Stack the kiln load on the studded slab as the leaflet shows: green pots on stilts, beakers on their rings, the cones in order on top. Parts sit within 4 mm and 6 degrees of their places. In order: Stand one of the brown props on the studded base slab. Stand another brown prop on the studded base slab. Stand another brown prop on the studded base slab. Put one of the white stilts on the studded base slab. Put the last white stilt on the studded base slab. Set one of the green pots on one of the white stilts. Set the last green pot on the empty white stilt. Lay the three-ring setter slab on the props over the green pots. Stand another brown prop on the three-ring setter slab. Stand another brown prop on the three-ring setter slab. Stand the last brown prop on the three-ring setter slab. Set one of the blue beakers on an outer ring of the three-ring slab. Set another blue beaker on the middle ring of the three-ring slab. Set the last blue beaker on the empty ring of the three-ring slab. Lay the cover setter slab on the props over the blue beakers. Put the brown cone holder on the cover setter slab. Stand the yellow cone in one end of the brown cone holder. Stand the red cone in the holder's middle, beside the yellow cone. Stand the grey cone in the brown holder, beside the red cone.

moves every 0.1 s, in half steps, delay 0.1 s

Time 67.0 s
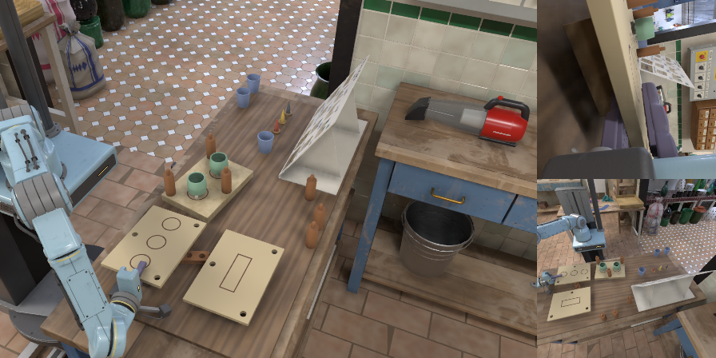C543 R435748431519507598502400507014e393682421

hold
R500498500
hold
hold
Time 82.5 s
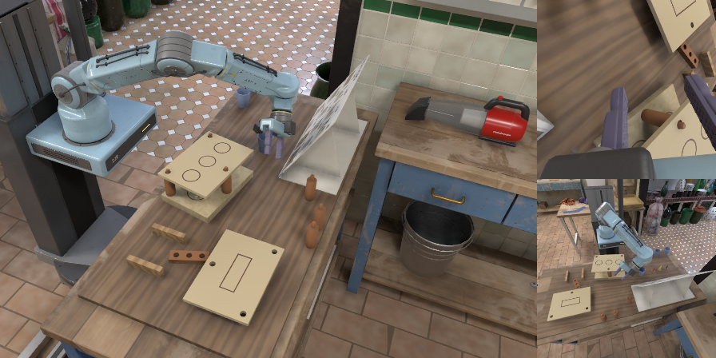C543 R520722507499568426443439445050e447658525

R554510416520494468500
R552508418520496468500
R550508419520496468500
R548508417518496467500
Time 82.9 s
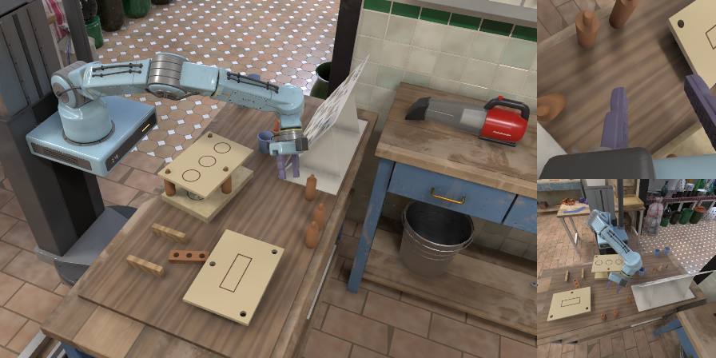C543 R532723489518576437433463436050e444666512

R547510414518496467500e484554445
R546514418516496467500e487562450
R541518421514496468500
R532520442512496474500
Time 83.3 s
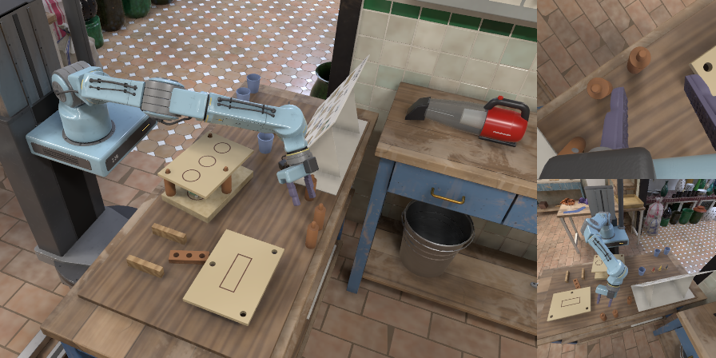C543 R542725471538576448429488431050e442678502

R521522464508498481500
R512516484
R505508495501500496500
hold
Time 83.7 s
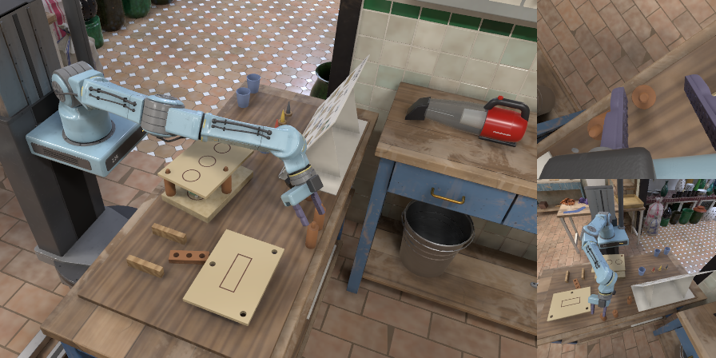C543 R546728463547574452429500430050e441683500

hold
hold
hold
R503522505500498500500
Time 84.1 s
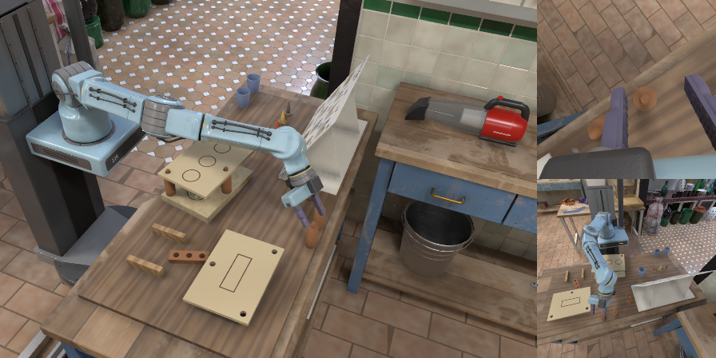C543 R546728463548574452429501430050e441683500

R504542509
R503556507500498502500
R500556502500500502489
R498548500500500500500
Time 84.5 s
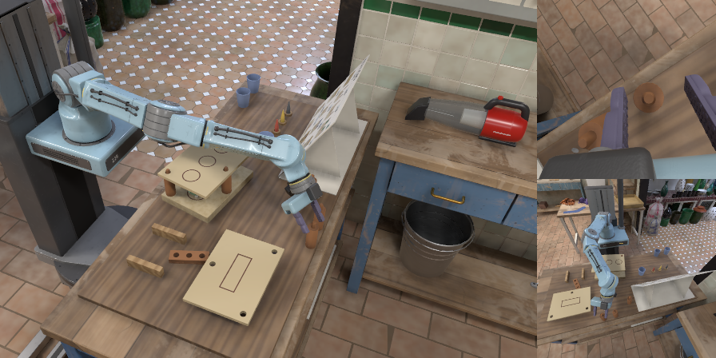C543 R546739464548574452430500429048e442689500

R497530497
R497514497
hold
hold
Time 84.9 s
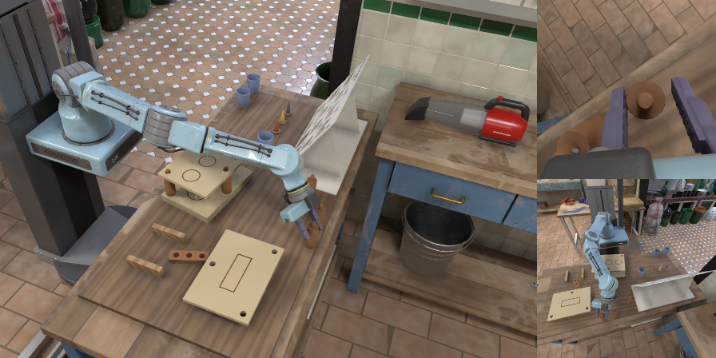C543 R546743464548574453430500429039e442691500

R500498500500500500485
hold
hold
hold
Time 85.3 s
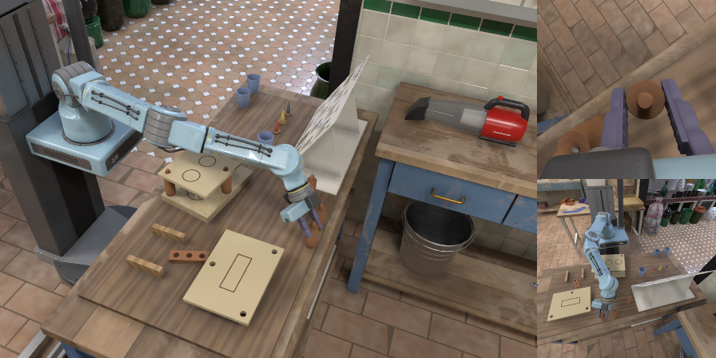C543 R546743464548574453430500429029e442691500

hold
hold
R500480500500502500493
R498456500500506500500
R496426499500514500500e505462514
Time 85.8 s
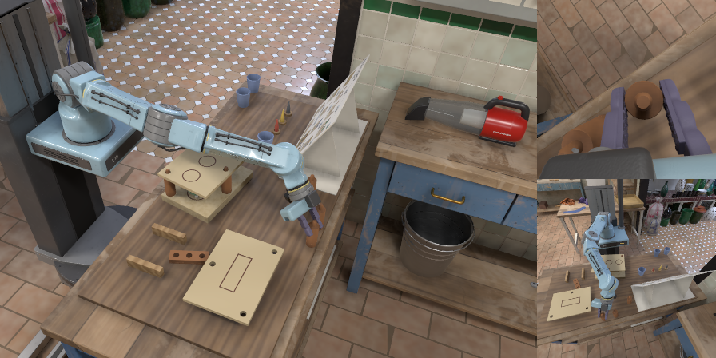C543 R546738464547574452428500430029e442688500

R491412502500522500500e504456517
R466414513500524500500
R433428521500526500500
R410446524500528500504
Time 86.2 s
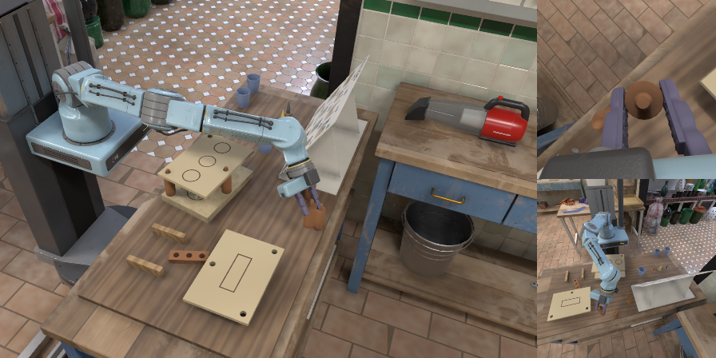C543 R538721467538574444417501444029e438673500

R403462531500526502500
R398474534501526502500e442422486
R396478533501528502500e443434489
R396482533502526500500
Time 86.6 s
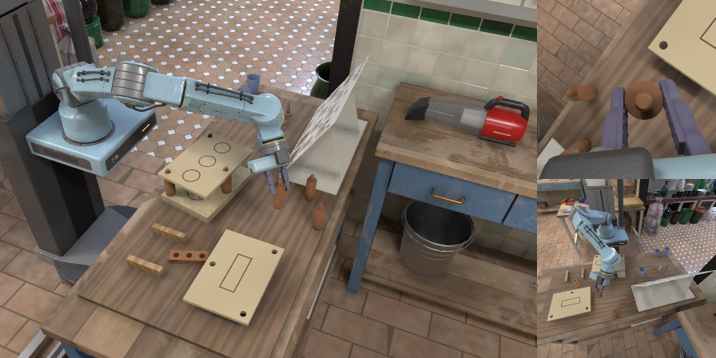C543 R516714474526574438408500462029e425655497

R395484535500526500500
R396486533500526502500
R395488535501528502500e453448508
R395490535502528500500
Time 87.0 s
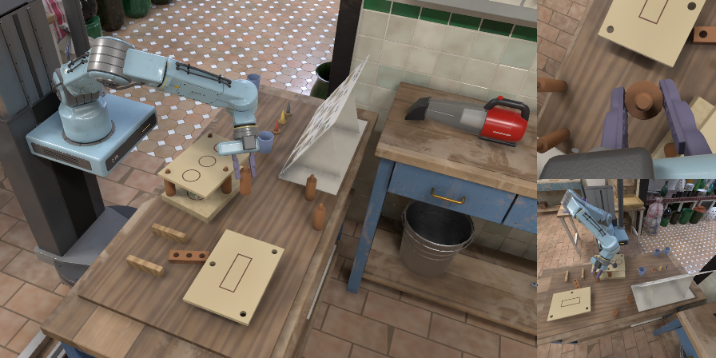C543 R493711482513574434402500481029e414641499

R395492535500526500500
R395492537500526502500
R395492537501528502500e454460512
R393492537502528500500e453466510
